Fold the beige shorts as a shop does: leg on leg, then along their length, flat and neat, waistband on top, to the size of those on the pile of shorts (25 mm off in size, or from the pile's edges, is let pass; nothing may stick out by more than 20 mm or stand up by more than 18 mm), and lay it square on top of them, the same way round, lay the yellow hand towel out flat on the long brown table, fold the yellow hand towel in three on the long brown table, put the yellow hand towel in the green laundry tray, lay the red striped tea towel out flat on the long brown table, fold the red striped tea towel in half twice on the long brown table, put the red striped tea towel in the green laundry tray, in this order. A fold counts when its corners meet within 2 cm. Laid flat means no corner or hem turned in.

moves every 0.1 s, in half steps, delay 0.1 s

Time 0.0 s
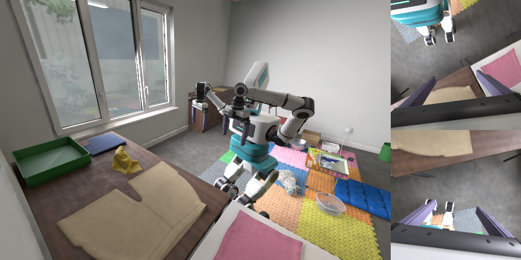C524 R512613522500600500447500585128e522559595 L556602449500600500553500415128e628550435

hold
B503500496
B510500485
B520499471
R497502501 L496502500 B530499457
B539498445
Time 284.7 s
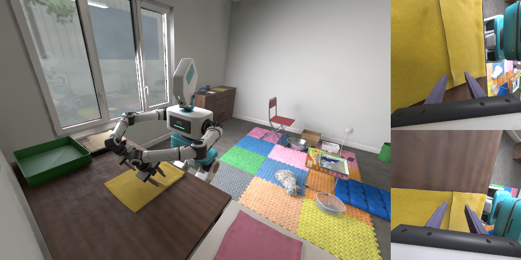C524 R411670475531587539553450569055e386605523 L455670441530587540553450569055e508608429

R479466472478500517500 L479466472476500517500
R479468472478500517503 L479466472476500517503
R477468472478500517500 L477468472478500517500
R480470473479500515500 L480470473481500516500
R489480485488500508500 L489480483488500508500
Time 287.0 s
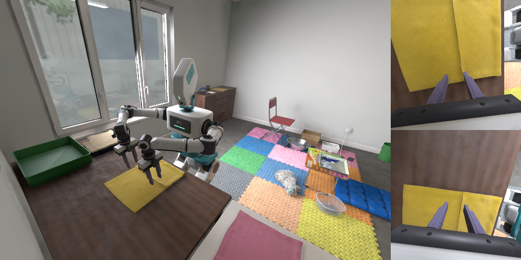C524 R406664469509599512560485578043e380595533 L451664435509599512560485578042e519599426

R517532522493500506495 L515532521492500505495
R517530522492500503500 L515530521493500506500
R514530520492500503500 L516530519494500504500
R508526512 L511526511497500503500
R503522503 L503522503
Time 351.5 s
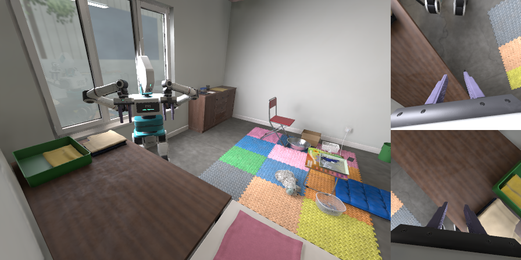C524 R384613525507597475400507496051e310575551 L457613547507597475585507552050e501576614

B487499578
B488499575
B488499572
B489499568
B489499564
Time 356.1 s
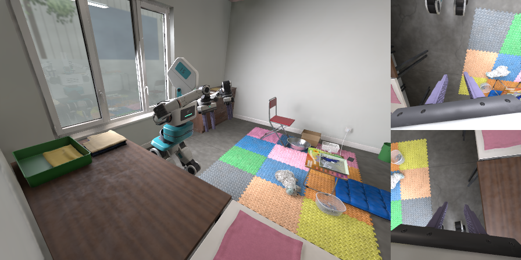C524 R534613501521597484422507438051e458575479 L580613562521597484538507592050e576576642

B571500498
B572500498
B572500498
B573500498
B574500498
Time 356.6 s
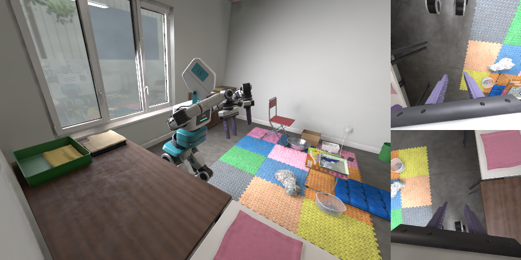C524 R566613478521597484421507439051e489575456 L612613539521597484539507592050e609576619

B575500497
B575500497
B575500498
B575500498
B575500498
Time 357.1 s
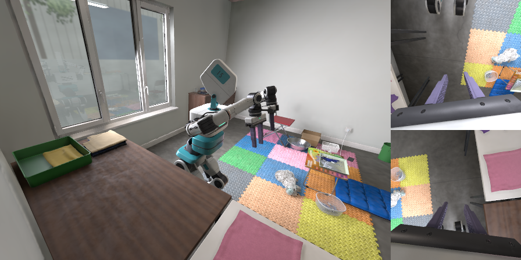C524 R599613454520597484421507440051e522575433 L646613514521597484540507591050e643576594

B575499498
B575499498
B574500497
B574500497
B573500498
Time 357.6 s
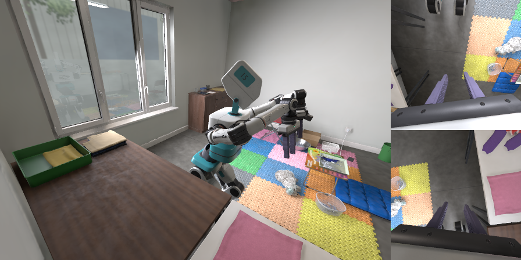C524 R631613429520597484420507440051e555575408 L679613488520597484541507591050e677576568

B572500498
B570500498
B569500498
B568500498
B566500498
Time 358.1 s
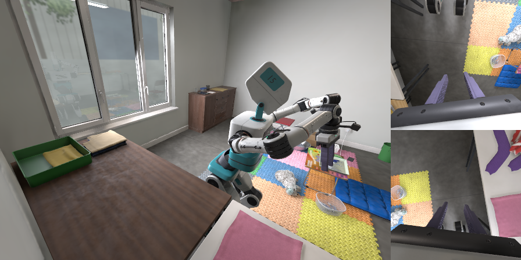C524 R663613405520597484420507441051e586575385 L711613464520597484541507591050e710576544

B565500498
B563500498
B561500498
B559500498
B557499498
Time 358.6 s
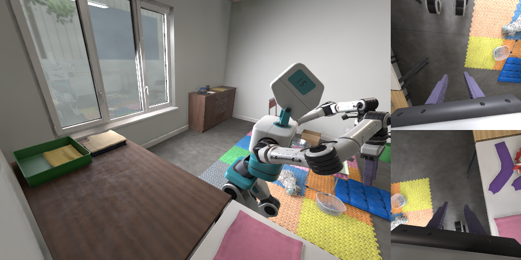C524 R690613383520597484419507442051e614575364 L739613442520597484542507590050e738576522

B554499498
B552500499
B550500499
B547500499
B544500498
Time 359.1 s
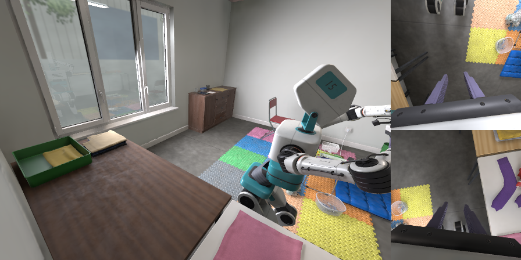C524 R714613364520597483419507442051e637575346 L763613423520597483543507590050e762576503

B542500498
B539500499
B536500499
B533500499
B530500499
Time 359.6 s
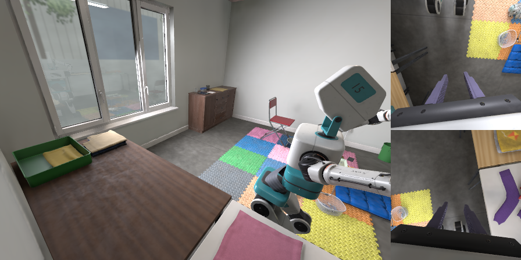C524 R731613350520597483418507443051e654575332 L781613409520597483543507590050e781576489

B526500499
B523500499
B520500500
B517500500
B514500500
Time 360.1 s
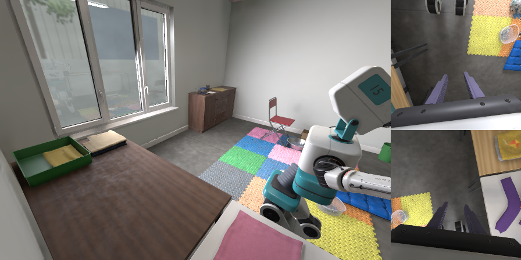C524 R742613341520597483418507443051e665575323 L792613400520597483543507590050e792576480

B511500499
B507500499
B503500500
B501500499
B503500493
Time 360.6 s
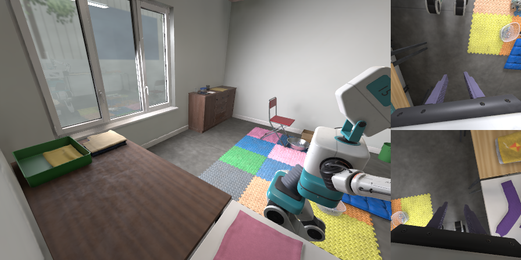C524 R746613338520597483418507443051e669575320 L796613396520597483544507590050e796576476

B506500485
B509500477
B511500469
R498500499 L499500497 B514500462
B516499455
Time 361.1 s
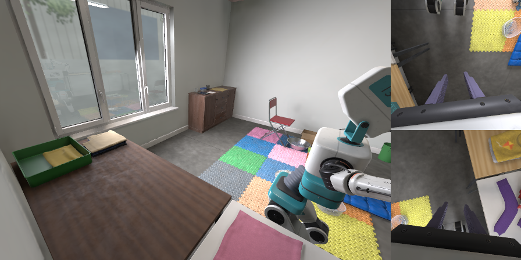C524 R741613332519597482414507449051e663575319 L795613387519597482550507587050e801576466

B518499448
B520499442
R498500499 B523499438
B525498433
B526498428
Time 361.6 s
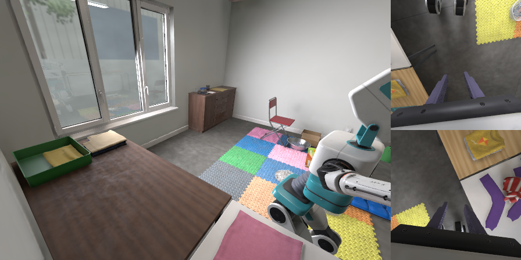C524 R725613315515597478406507467051e645575318 L788613357515597478566507575050e811576433

L498500499 B526498425
B527498422
B528498420
B529498419
B529498418
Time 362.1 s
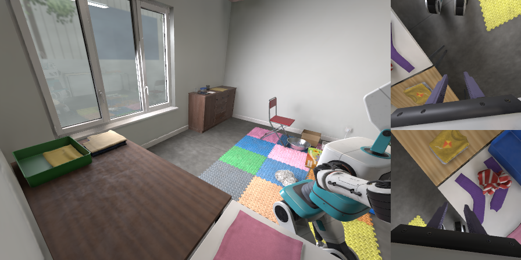C524 R696613296508597475400507496051e621575323 L769613318508597475585507552050e813576385

B529498419
B529498420
B528498422
B527498424
B526498427
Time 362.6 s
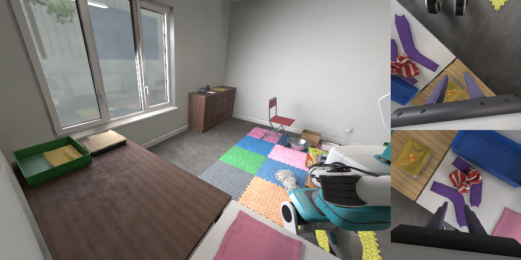C524 R661613287500597474404507527051e598575335 L738613285500597474597507524050e800576336

B524498432
B523499437
B521499442
B519499447
R500500500 B516499454
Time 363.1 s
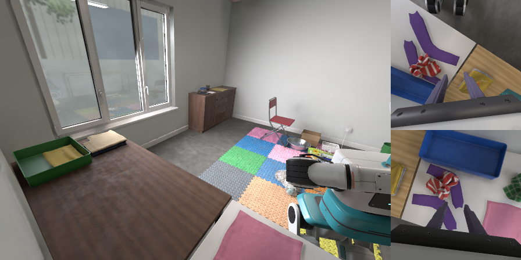C524 R631613287493597475414507550051e582575350 L705613266493597475600506498050e778575299

B514500461
B511500468
R503500499 L503500499 B508500476
B506500484
B503500491
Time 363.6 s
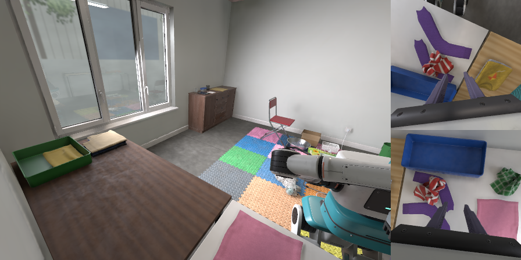C524 R615614291490597476422507562051e576575360 L685613260490597476599506484050e762576283

R501500498 L502500501
hold
hold
hold
hold
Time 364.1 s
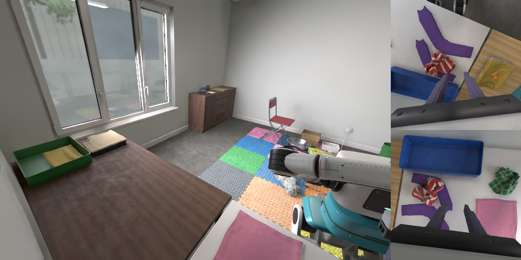C524 R614613291489597476423507563051e576575361 L684613260489597476598507483050e761576281

hold
L501532496501494515500
L503564493502488529497
L505576491502486533500
L503576493502486533500
L502576494500486532500
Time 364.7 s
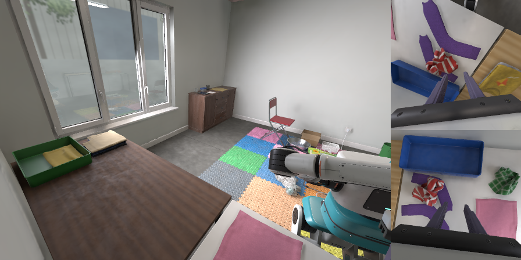C524 R614613291489597476423507563051e576575361 L684624258475594476597523490046e772585280

L502574494502488533496
L495570496507488531500
L485566499514486529500e543546517
L481564499517486528500e533540515
L483566500518486526497e527538515
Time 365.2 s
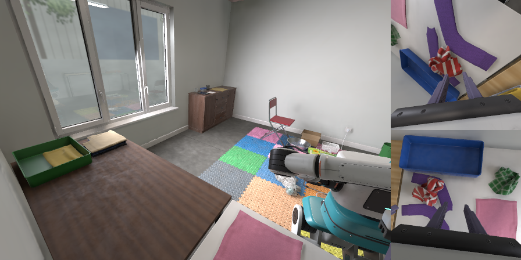C524 R614613291489597476423507563051e575575361 L683644257451584476586551504043e789601284

L483566500518486526500
L483560500516486525500
L489536500509492516500
hold
hold
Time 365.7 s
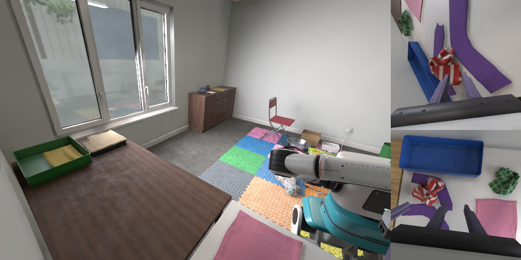C524 R614613291489597476423507563051e576575361 L678660257436575480571567522040e795611287

hold
L491508484498496506512
L482514469496492509523
L479518466496492511500
L480516464496494511535
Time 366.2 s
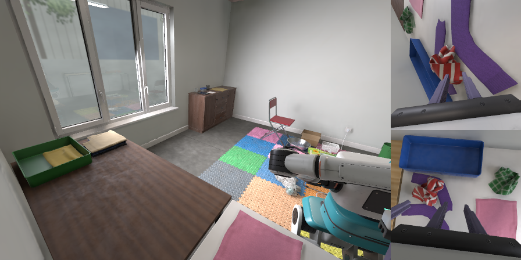C524 R614613292489597476423507563051e576576361 L676662254434572478568570523040e794612286

L481516465496492511500
L481514467496492511500
L485514479497496507500
L489516489
L489516496
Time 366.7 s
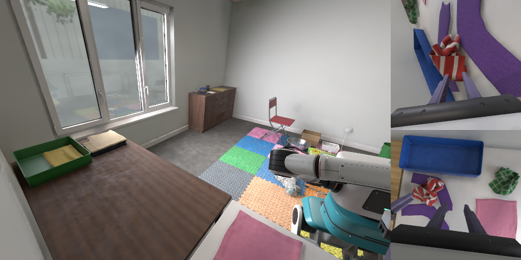C524 R614613291489597476423507563051e576575361 L671667245429564471560577524061e791617284

L491514496
L495508496
hold
hold
L496498499
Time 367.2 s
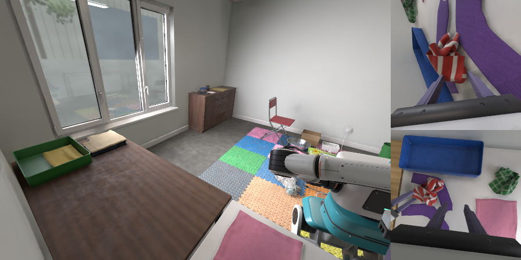C524 R614613292489597476423507563051e576575361 L669669244429564471559577524075e789618283

L493496497500500500505
L491494496
L493494497
L491496496
L490498494
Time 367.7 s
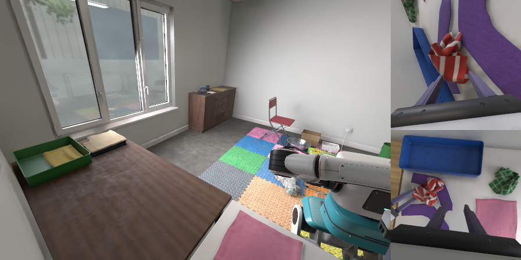C524 R614613292489597476423507563051e576575361 L667668244429564471559577524080e788618283

L488500493
L489500496
L489498496
L489498496
L491496496
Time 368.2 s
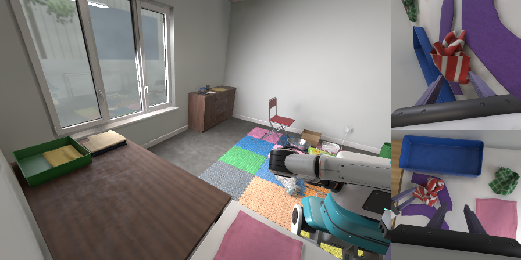C524 R614613292489597476423507563051e576575361 L664668242429564471559577524080e785618281

L493492497500500500495
L494488498
L494490498
hold
hold
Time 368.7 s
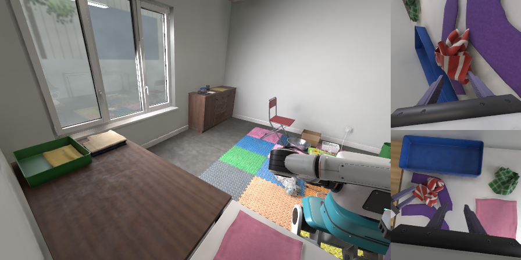C524 R614613292489597476423507563051e576575361 L662665242429564471560577524075e783617280

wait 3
L497500501500498500500
L496500505
L493502506500496500500
L493502506
L493502506500498500500
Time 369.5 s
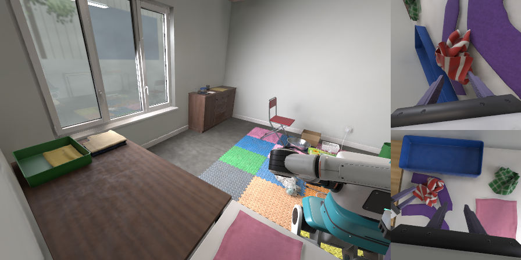C524 R614613292489597476423507563051e576575361 L661666242430564470559577526075e782618279

L495502507500496500500
L496502509500494500500
L496502509500494500500
L496500509500494500500
L496500509500492500500
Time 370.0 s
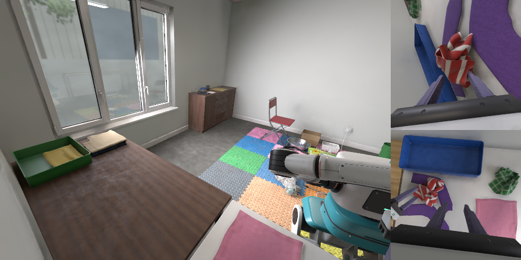C524 R614613292489597476423507563051e576576361 L660666244431564467558577528075e781619279

L496500511500492500500
L496500511500492500500
L498500510500492500500
L498500510500492500500
L499498508500492500500
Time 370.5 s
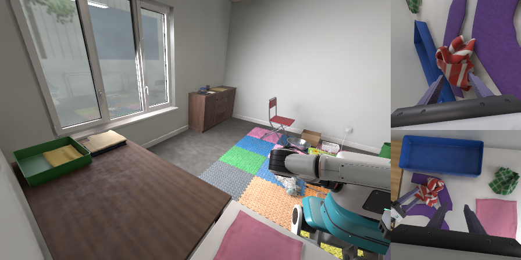C524 R614613292489597476423507563051e576575361 L659666247434564462556577532075e779620278

L499498508500494500500
L499498508500494500500
L500498506500492500500
L498498506
L499500502
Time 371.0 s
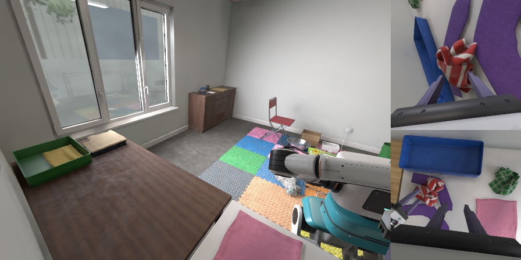C524 R614613292489597476423507563051e576575361 L659665249436564457553577536075e777621277

hold
hold
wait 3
L500502500
hold
hold
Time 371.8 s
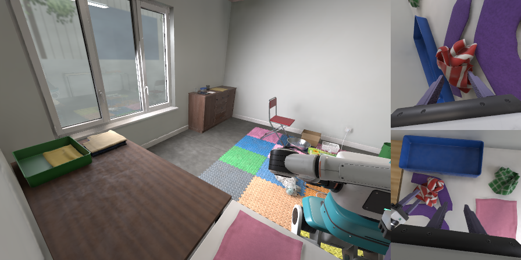C524 R614613292489597476423507563051e576576361 L659666250437564457553577537075e777621277

hold
L496500499500500500497
L493502497
L491502496
L491500496
L491500495
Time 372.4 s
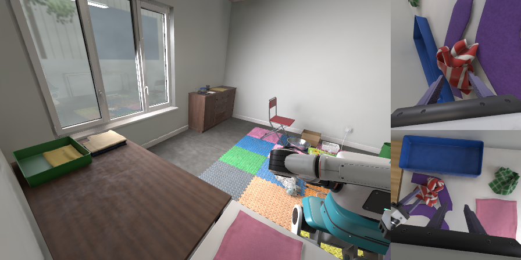C524 R614613291489597476423507563051e576575361 L657666249437564457553577537072e775622277

L493500495500500500494
L494500498
L498500499
hold
hold
L501504503500500500492
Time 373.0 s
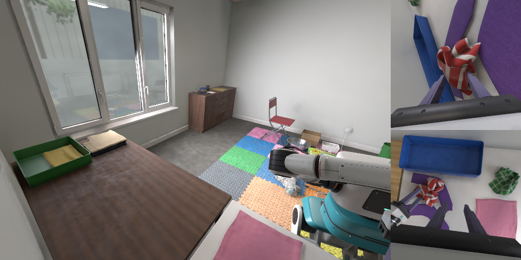C524 R614613292489597476423507563051e576575361 L656666248437564457553576537066e774622276

L501506503500500500485e502496501
L504508501
L504508501500500500492
L503508503
L504506501500500500492
